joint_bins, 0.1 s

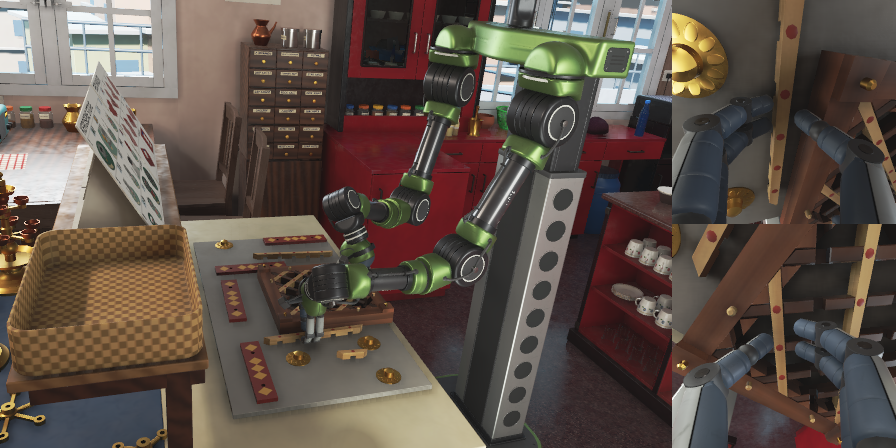R joints -33 17 94 36 -113 89, 459 74 76, 12 -5 -99, 72 -68 12, 19, tips 0 -19 145, 12 18 147, -12 17 147. L joints 9 22 75 55 -99 91, 597 178 35, 1 -26 -97, 4 -97 26, 20, tips 0 19 145, 12 -18 147, -12 -18 147. Torso joints 588. Base. Camera 961 1331 808, -31 -87 -37, -95 31 8

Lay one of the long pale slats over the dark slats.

128 128 128 128 128 128 39 128 128 128 128 128 128 128 128 128 128 128 128 128 128 128 39 128 128 128 128 128 128 128 128 128 128 128 128 128
